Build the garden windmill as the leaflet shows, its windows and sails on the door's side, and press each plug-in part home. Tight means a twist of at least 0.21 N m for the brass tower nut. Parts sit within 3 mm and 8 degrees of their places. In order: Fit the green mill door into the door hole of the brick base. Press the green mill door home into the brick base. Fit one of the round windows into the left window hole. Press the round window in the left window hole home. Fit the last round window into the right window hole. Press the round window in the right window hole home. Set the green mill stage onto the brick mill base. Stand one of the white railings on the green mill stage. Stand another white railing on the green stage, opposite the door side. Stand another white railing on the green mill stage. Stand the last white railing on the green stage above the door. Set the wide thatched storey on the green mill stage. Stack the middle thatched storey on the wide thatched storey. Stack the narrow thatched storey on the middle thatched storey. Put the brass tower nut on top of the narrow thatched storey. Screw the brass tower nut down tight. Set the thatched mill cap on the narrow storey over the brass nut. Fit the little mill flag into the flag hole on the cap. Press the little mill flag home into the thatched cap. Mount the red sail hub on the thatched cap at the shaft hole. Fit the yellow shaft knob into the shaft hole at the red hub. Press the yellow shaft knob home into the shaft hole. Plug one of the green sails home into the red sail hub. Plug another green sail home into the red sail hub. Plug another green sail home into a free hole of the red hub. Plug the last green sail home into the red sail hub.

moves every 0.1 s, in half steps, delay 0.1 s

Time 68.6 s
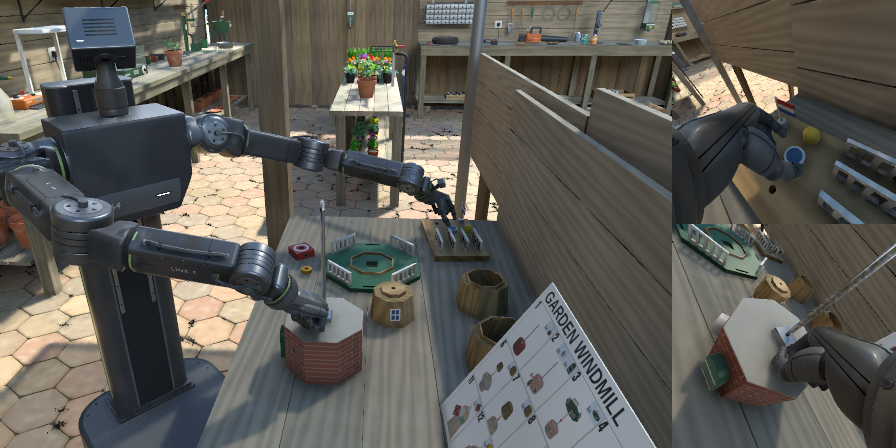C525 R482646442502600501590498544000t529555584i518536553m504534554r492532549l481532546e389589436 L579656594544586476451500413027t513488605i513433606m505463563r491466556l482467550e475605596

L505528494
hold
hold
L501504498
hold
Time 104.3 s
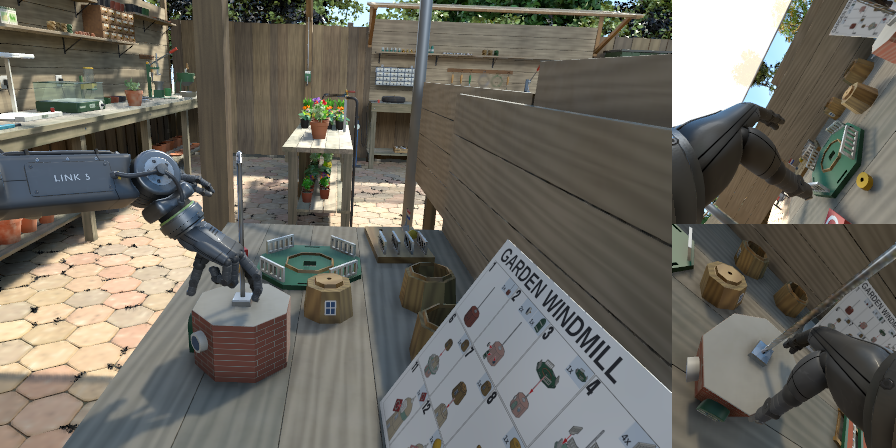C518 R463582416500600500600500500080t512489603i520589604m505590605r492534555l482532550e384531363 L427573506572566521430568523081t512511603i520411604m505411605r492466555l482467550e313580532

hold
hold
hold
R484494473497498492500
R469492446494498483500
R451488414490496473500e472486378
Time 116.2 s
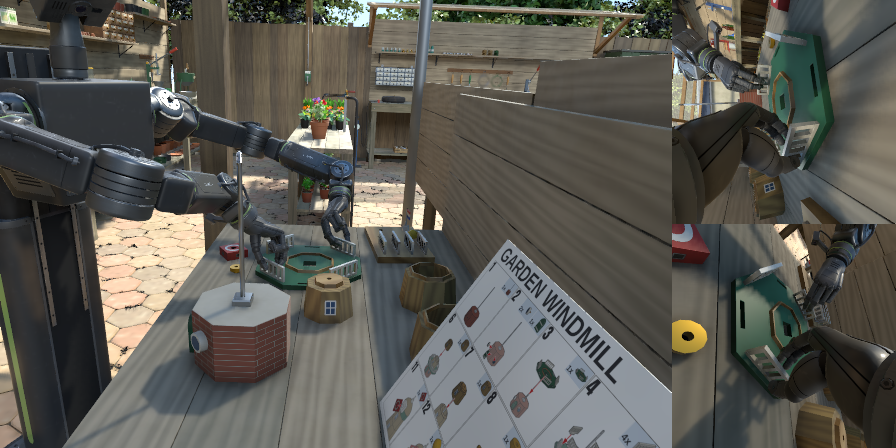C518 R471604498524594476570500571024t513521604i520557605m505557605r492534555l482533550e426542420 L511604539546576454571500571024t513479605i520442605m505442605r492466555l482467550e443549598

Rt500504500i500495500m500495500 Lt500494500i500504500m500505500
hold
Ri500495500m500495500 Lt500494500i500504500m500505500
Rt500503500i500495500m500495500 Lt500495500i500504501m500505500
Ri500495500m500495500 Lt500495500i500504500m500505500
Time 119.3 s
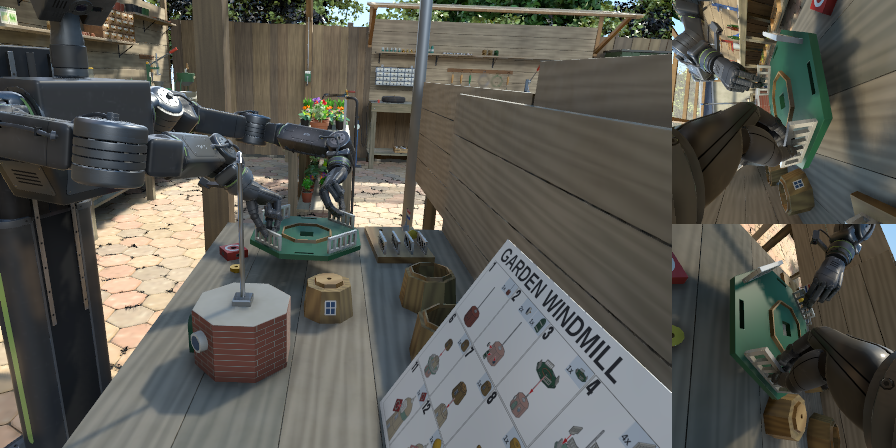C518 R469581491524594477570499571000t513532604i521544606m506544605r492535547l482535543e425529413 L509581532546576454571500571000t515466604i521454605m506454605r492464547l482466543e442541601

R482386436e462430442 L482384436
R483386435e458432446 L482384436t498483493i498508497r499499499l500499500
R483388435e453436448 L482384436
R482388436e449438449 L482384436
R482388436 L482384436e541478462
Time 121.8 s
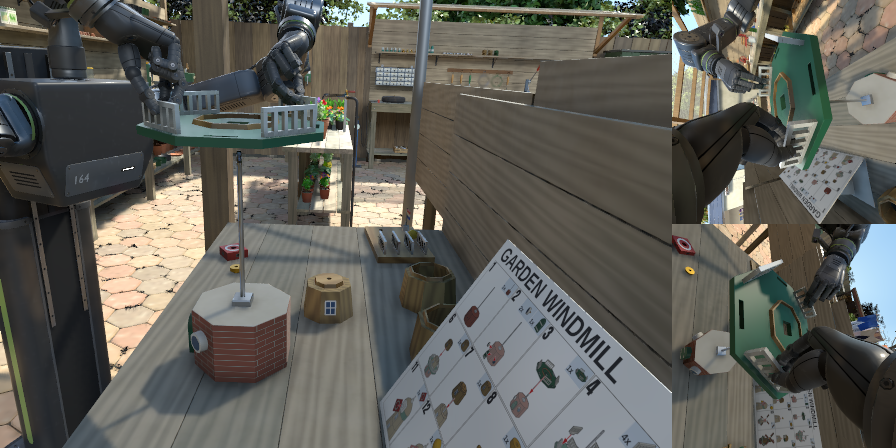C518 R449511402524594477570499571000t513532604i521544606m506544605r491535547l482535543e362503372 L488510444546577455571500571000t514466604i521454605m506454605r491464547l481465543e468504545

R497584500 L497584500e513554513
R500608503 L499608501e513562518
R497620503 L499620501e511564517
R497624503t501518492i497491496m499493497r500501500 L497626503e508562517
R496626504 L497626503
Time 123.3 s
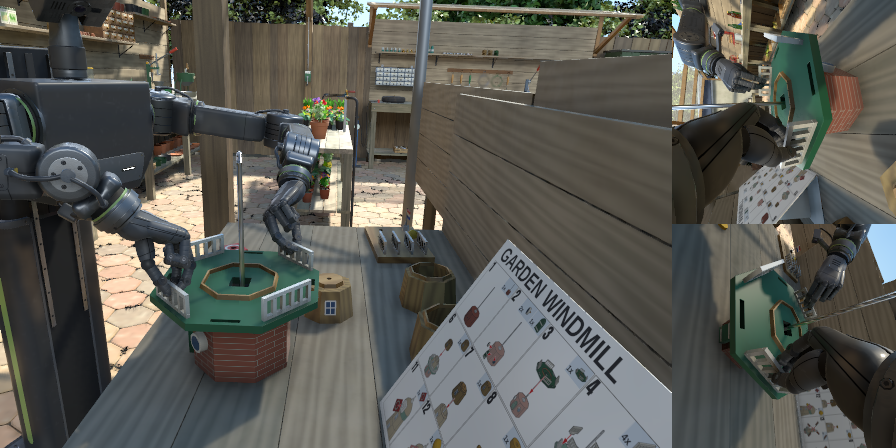C518 R449574402524594477570499571000t513532604i520544605m506544605r491536547l482535543e354524368 L488572443546576454571500571000t514467605i521455605m506454605r491464547l481465543e470536551

hold
Li498506497
hold
hold
R497496503 L499496504
hold
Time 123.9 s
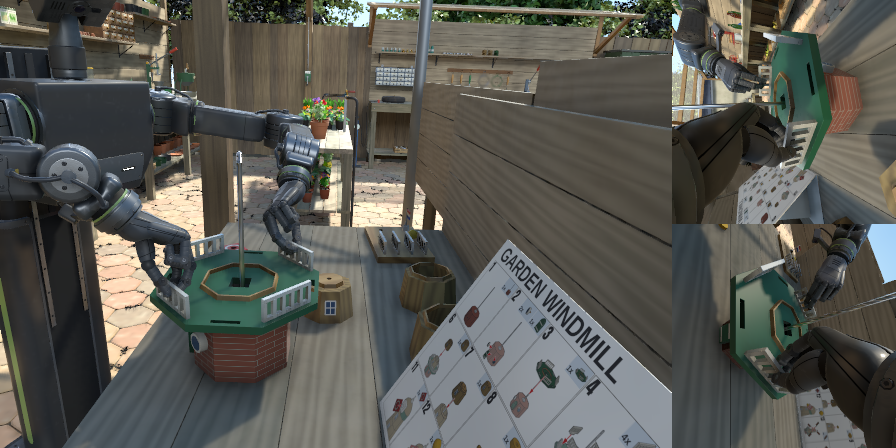C518 R449574402524594477570499571000t513532604i520543605m506544605r491536547l482535543e354524368 L488573443546576454571500571000t514467605i520455605m506455605r491464547l481465543e470536551

hold
L499498504
hold
hold
R500508506493502499500 L501506504496502499500
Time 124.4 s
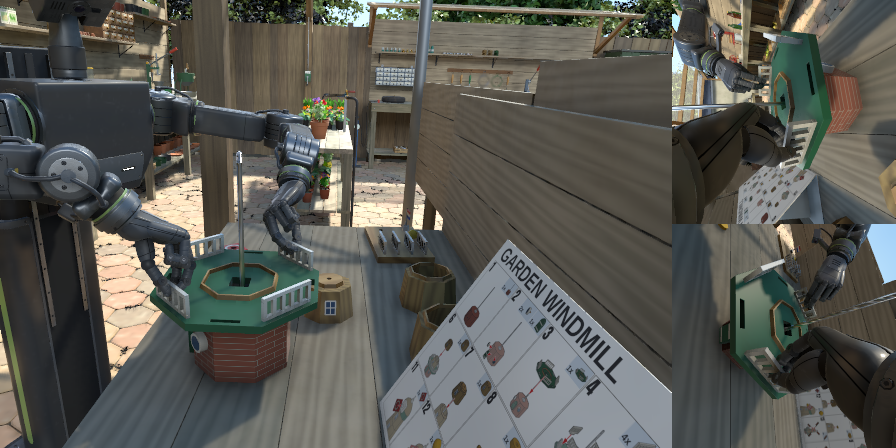C518 R449574402524594477570499571000t513532604i520544606m506544605r491536547l482535543e354524368 L488572443546576454571500571000t514466604i520454605m506454605r491464547l481465543e470536551

R500516508489502497500 L504514507492502497500
R501522510 L506520506492502497500
R501520507494502497500 L504520507494502497500
R500514503 L501520504
L499516501
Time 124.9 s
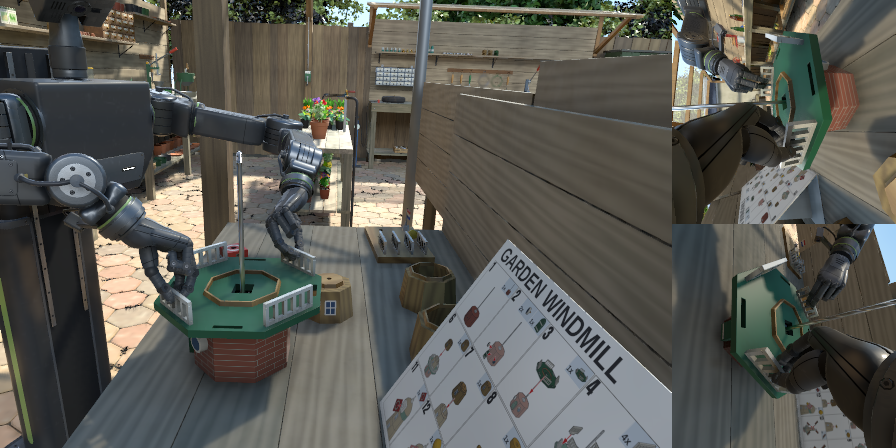C518 R449577403525593472571501570000t513532604i520544606m506544605r491536547l482535543e355525368 L489576444546574450572502570000t513466604i520454605m506454605r491464547l481465543e470539552

L497510503499500499500
hold
hold
hold
hold
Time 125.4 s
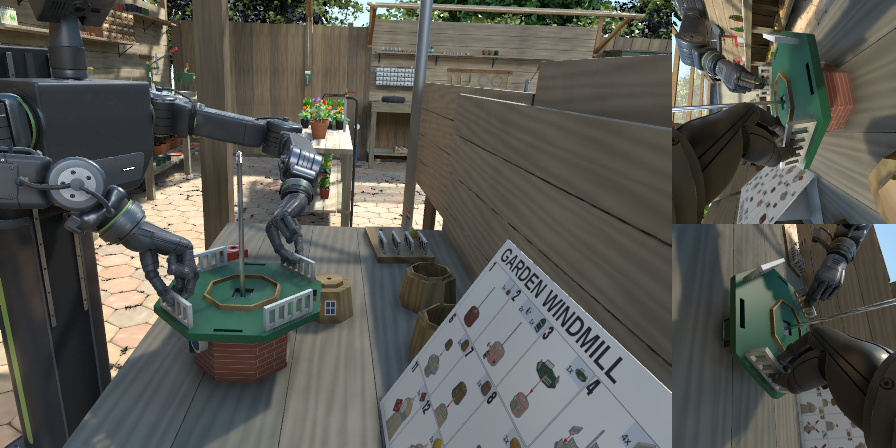C518 R449578403526593472571501570000t513532604i520544606m506544606r491536547l482535543e355526368 L489578444546573450572502569000t513466604i520454605m506454605r491464547l481465543e469540552

R497504503 L499502501
R497510503t500514495i498494498m499495497 L499508501t499487495i499505498m499508496
Rt500505498i499498499m500498499 L499510501t499496499i500502500m499503499
R499504501t500499500i500501500m500501500 Lt500501500i500499500m500499500
Rt500499500m500501500 Lt500501500i500499500m500499500
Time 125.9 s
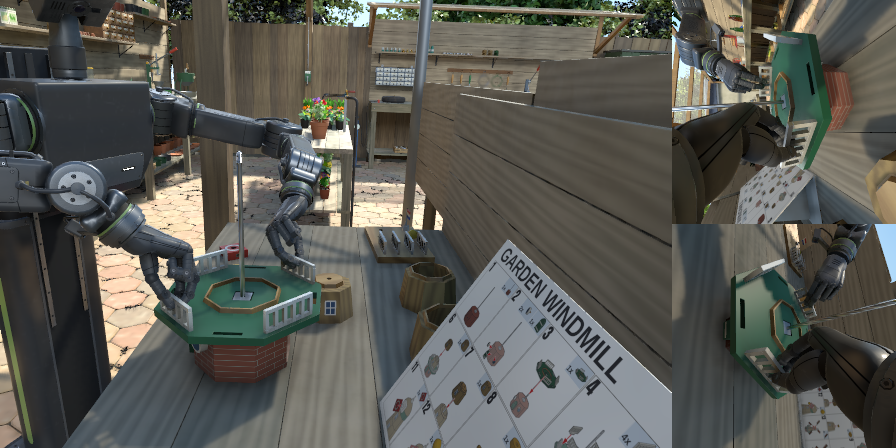C518 R449579403526592472571501570001t513531604i520545606m506545606r491536547l482535543e355526368 L489579444546573450572502569001t514467605i520453605m506454606r491464547l481465543e469541552

Rt500498500i500502500m500502500 Lt500501500i500498500m500498500
Rt500498500i500502500m500502500 Lt500502500i500498500m500498500
Rt500494500i500507500m500507500r500499501l500500501 Lt499506500i500494500m500494500r500501501l500500501
Rt500491500i500511500m500510500 Lt499509500i500491500m500492500l500500502
Rt500494500i500509500r500498505l500498504 Li500494500r500502505l500501503
Rr500499504l500499503 Li500497500r500501503l501502505
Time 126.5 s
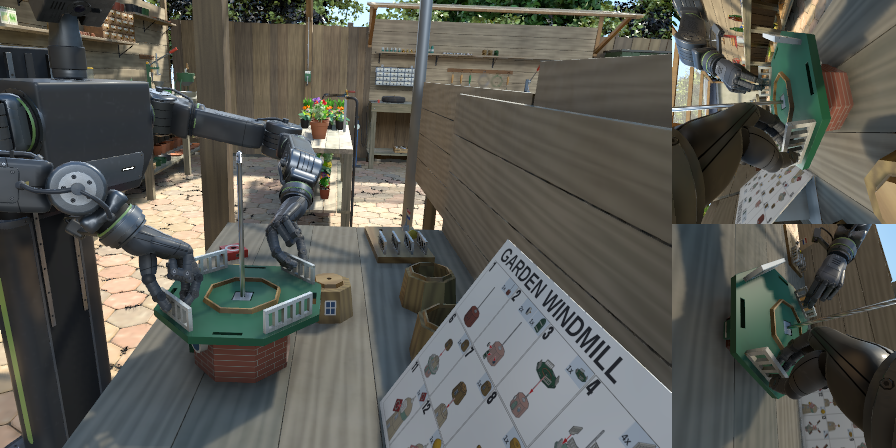C518 R449580403526593472572501570018t513523604i520554606m506554606r491535548l481535543e356526368 L489580444546573450572502569017t513475605i520445605m506446606r491465548l481465544e469541552

Rl501499505 Lm499499499r501501506
Rr500500502 Ll501501502
Rl501499503 Lr500500504l500500501
Rr500500502l500500501 Ll500500501
Rr500500502l500500501
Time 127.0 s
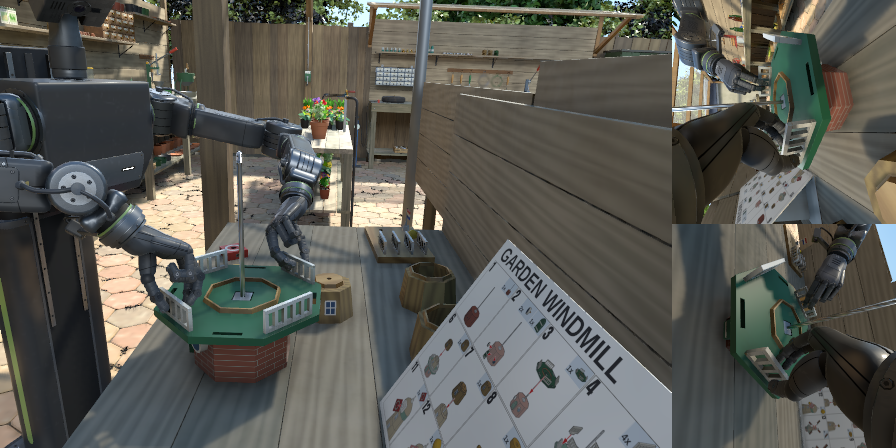C518 R449580403526592472572501570022t513522604i520557606m506557606r492534553l482533549e356526368 L489579444546573450572502569021t513477605i520444605m505444605r492466555l482467549e469541552

hold
Rr500500502
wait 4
R499498504
hold
hold
R499498504
hold
hold
hold
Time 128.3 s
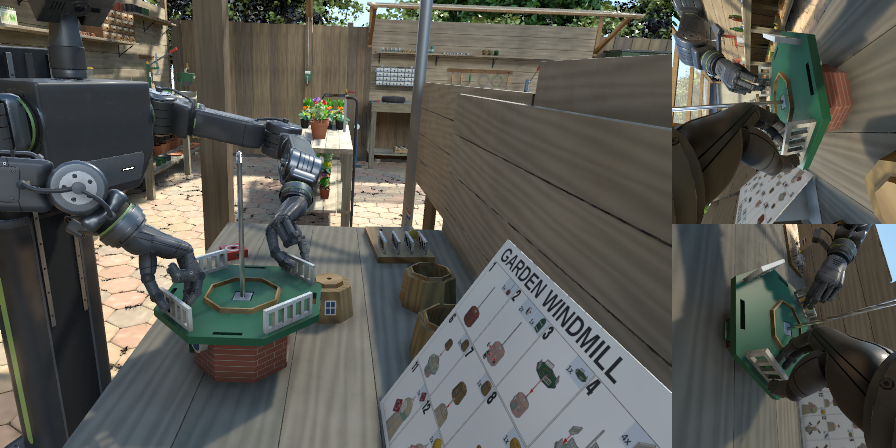C518 R449579403526593472572501570022t513522604i520557606m506557606r492534556l482533550e356526368 L489579444546573450572502569021t513477605i520444605m505444605r491466556l482467549e469541552

L499478501
L499458501
L499442501
L497444503
L499460504
L500478503
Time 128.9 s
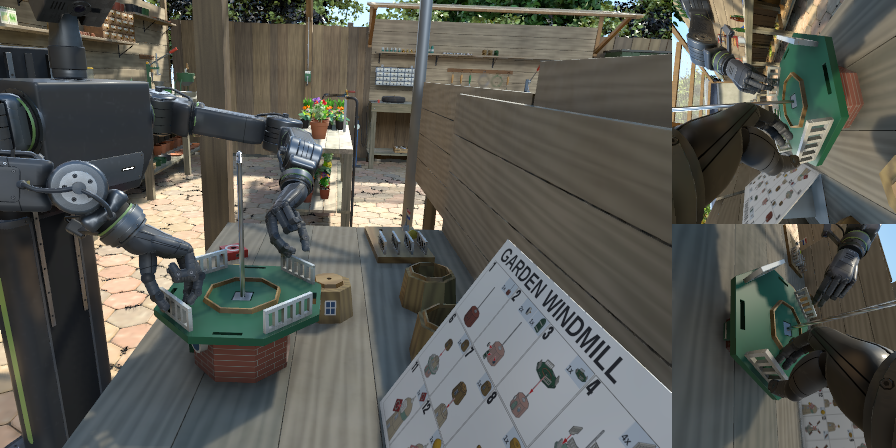C518 R449579403526592472571501570022t513522604i520557606m506557606r492534556l482533550e356526368 L489572444546573450572502570021t513477605i520444605m505444605r491466556l482467549e470538552

hold
L499496501
hold
hold
Lt500502500i500498501
Lt500508501i499490502m500506497
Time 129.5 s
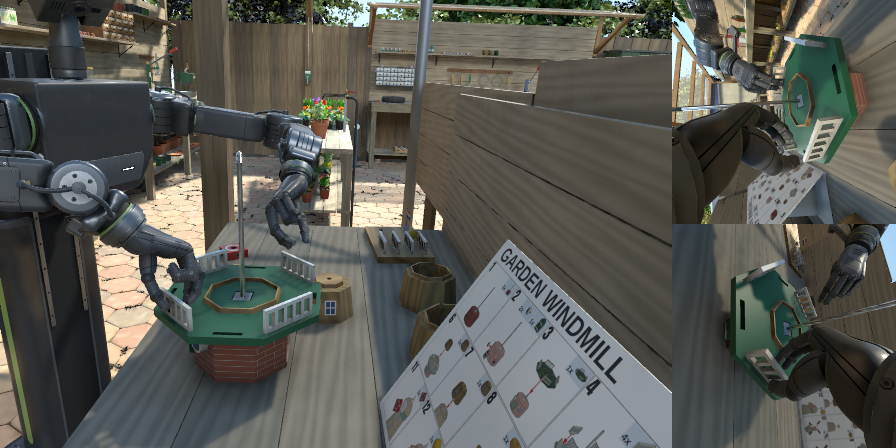C518 R449579403526592472572501570022t513522604i520557606m506557606r492534556l482533550e356526368 L489569444546573450572502569021t513477605i520444605m505444605r491466556l482467549e470536553

Lt499519501i497478501m499515482
Lt500527499i495473498m500520466
Lt500525498i495477497m501512465
Li495487497m501503477
Lm500500490
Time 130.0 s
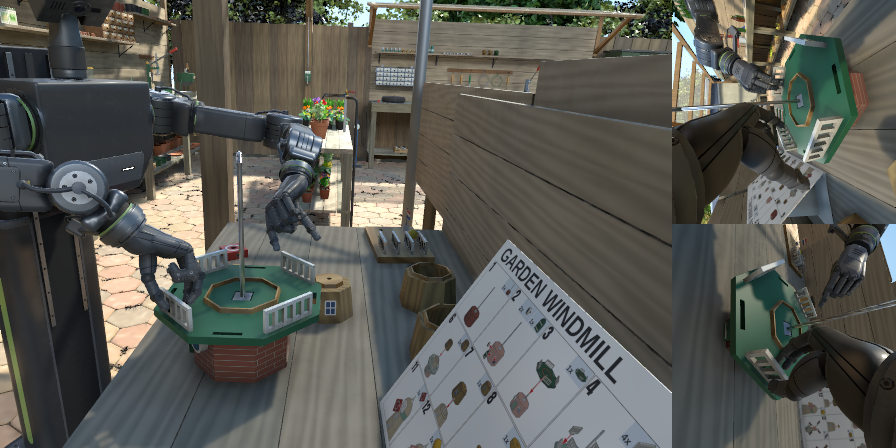C518 R449579403526592472572501570022t513522604i520557606m506557606r492534556l482533550e356526368 L489569444546573450572502569055t512506604i515413605m505464569r491466556l482467549e470536553

hold
hold
R499474501e501488501 L510504524489492508500t500491501i499506502l501501501
R500446500501502499500e494480500 L521508550476484518500t500485501i500511502
R500422494503506494500 L534514576463476528500t500485501i500512501
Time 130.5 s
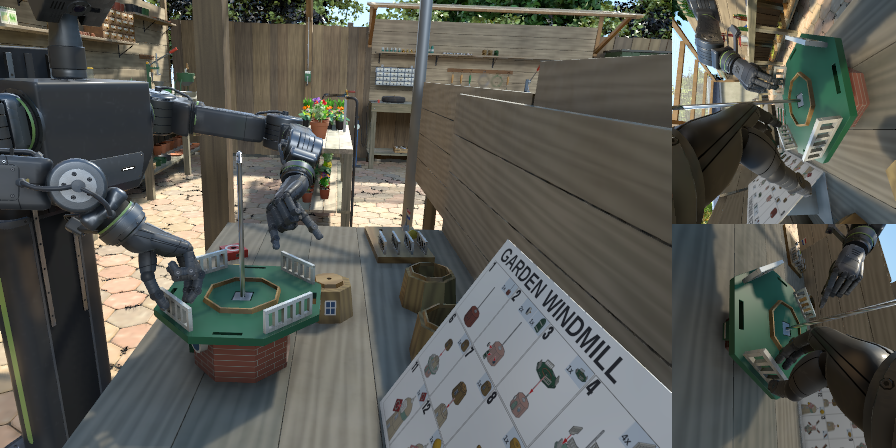C518 R449578403526593472572501570022t513522604i520557606m506557606r492534556l482533550e356526368 L490570445546573449570506571054t512505604i512414605m505464563r491466556l482467550e470537553

R500414489503512489500 L540518593456470532500t500488500i500511500
R500418480504520482500 L544520600453464532500t500488500i500510500
R500426472506524477500 L545522602453460532500t500487500i500511500
R501442467507528473500 L547522600455454531500t500488500i500511500
R500458466507528473500 L547522598458450531500t500491500i500511500
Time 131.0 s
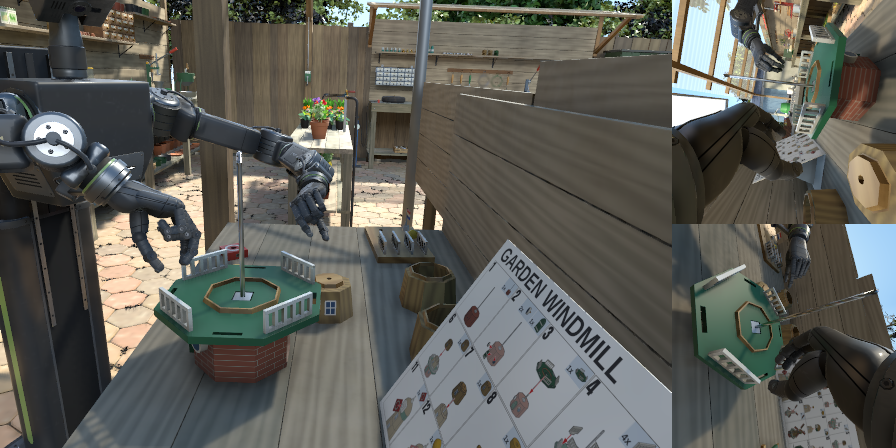C518 R450561399532590472579491561022t513522604i520557606m506557606r492534556l482533550e350523368 L498573464543565437547543577024t512484605i513433606m505464563r491466556l482468550e461550573

R503476463509532469500 L545522596462446530500t500498500i500507500
R501488459510536467500 L544520595467444530500t501496499i501507499m500500499r500500499l500500499
R503498455511542463500 L542520593473442530500t500499500i500503500r500501500l500499500
R503500449511544460500 L541518589476440530500t500498499i500504499
R503504452510544459500 L541518586479440530500t501492498i501509498m500500499r500500499l500500499
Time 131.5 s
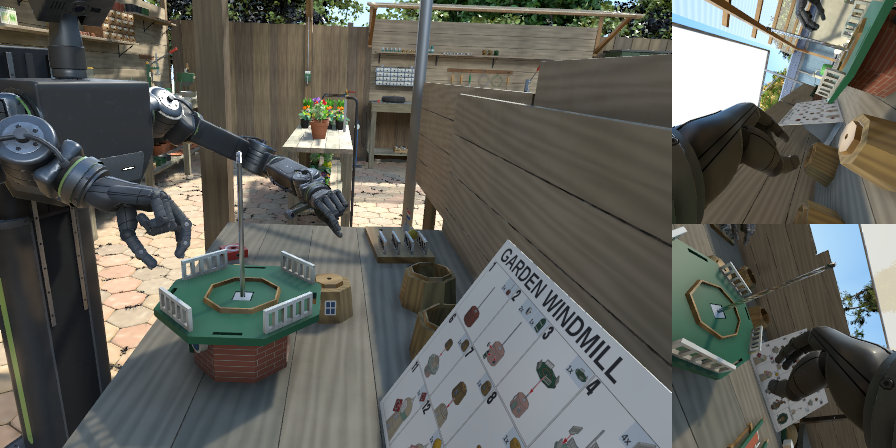C518 R451557390544584468587469538022t513522604i520557606m506557606r492534556l482533550e342525369 L508577483554560441505568573012t513478604i513443605m505464562r492466556l482467550e447560587

R503506455510540462500 L540516585483438531500t500500499i500501500m500500501r500499500l500501500
R503516460510536465500 L541514583484438533500t500495499i500505499m500499500r500499499l500500499
R503526463509534469500 L541514583489438534500t499503501i499497501m500500501r500500501l500500501
R501544465507532470500 L541514583493438535500t500499500i500502499r500501500l501500500
R501558467507530470500 L542514582497440540500t501492498i501509497m500500498r500500498l500500499
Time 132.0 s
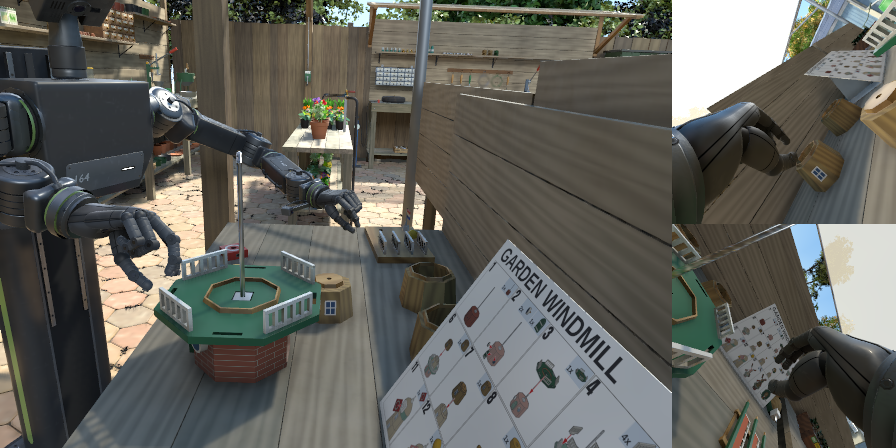C518 R452560381554574460583445511022t513522604i520557606m506557606r492534556l482533550e339528370 L518581501561568459459572556006t513474603i513447605m505464562r492466555l482467550e443555595

R503566472507526473500 L542514582500442542500t500499500i500501500m500499500r500500499l501500500
R503564477506522477500 L542516582501444544500t500494499i500504499m500500499r500500499l500500499
R500546486503514483500 L542516582504444547500t499506502i499493502m500500501r500500501l500500501
R499524493 L542514582506448548500m500500501r500500501
L544512581506450551500
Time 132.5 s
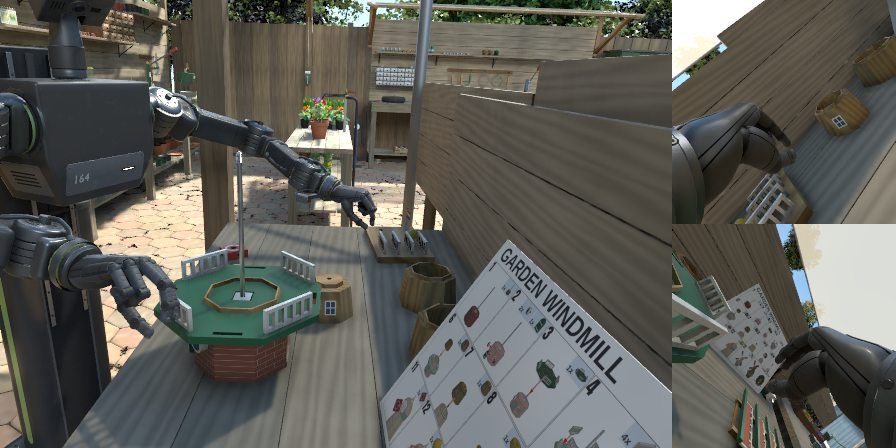C518 R453573375558566453573432495022t513522604i520557606m506557606r492534556l482533550e344532369 L527585519549585482420552531003t513472603i513449604m505463562r492466555l482467549e445548597

R499500501500502500500 L545512582506454554500
R499498501 L547512581506456557500
L545512579506460557500
L540510571506464551500e538484462
L530508558503470542500e534488463
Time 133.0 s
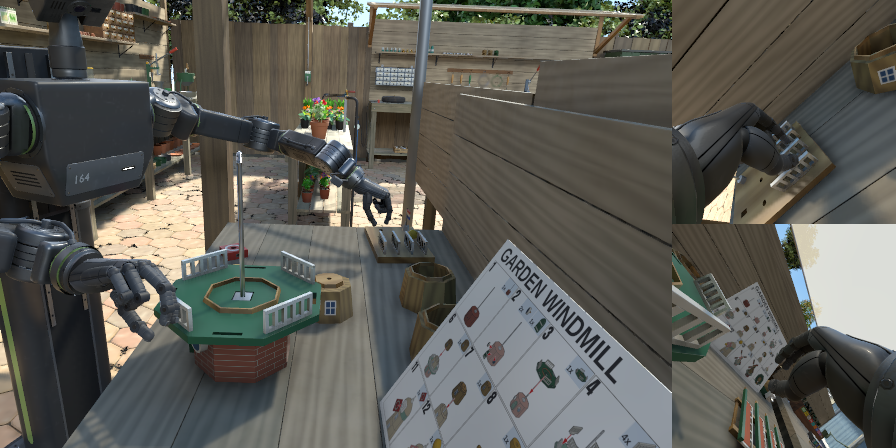C518 R453573375558566453573432495022t513522604i520557606m506557606r492534556l482533550e345533369 L536589537515599497401516503009t512476604i513446605m505463562r492466555l482467550e450544593

L518504535503480528500
L507500518
hold
hold
hold
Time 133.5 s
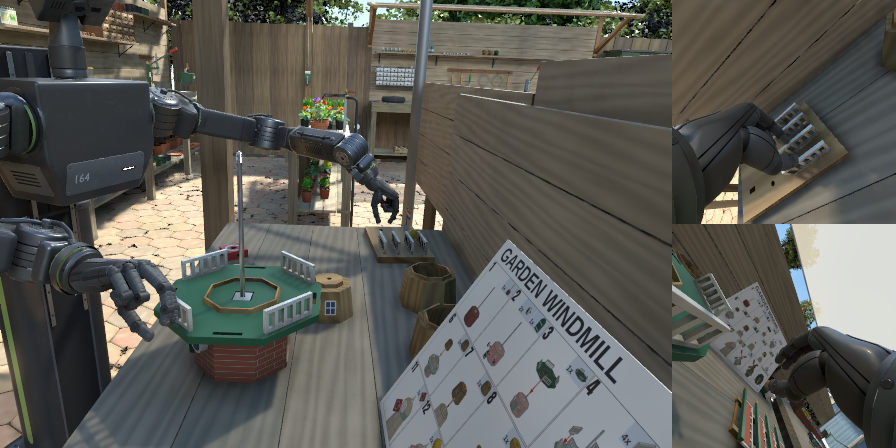C518 R453573375558566453573432495022t513522604i520557606m506557606r492534556l482533550e345533369 L538589543499600500400499491009t512476604i513446605m505463562r492466555l482467550e455542588

hold
hold
hold
R499500499 L499500499
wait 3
L500524500
L499550499
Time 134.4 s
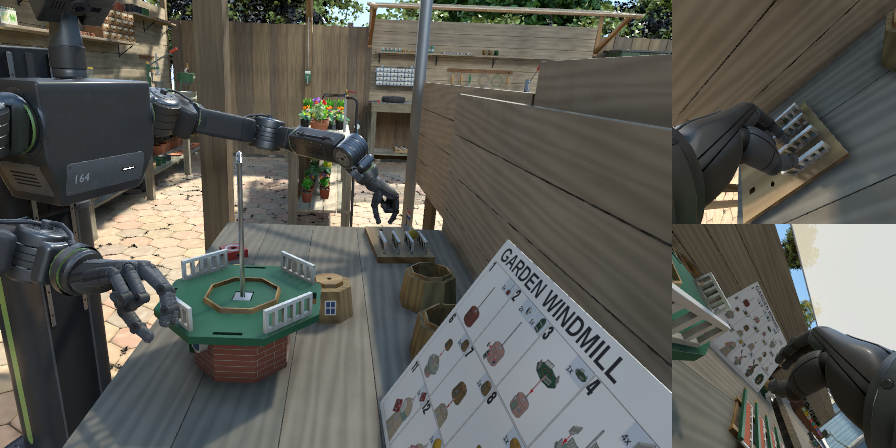C518 R453573375558566453573432495022t513522604i520557606m506557606r492534556l482533550e345533369 L539590543500600500400500491009t512476604i513446605m505463562r492466555l482467550e455542588

L499566499501502499500
L499562499
L499542501
hold
hold
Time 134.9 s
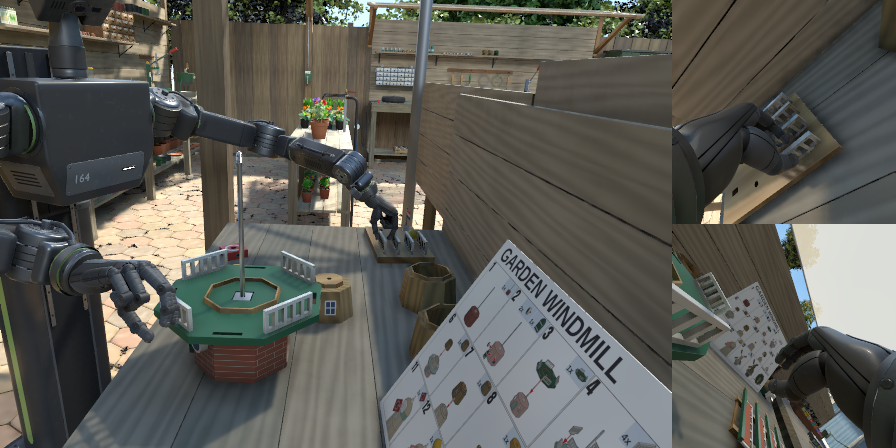C518 R453573375558566453573432495022t513522604i520557606m506557606r492534556l482533550e345533369 L539601543500600500400500492009t512476604i513446605m505463562r492466555l482467550e455547586

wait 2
Lt500495500i500503500
hold
Lt500495500i500503500
Lt500495500i500504500
Lt500496500
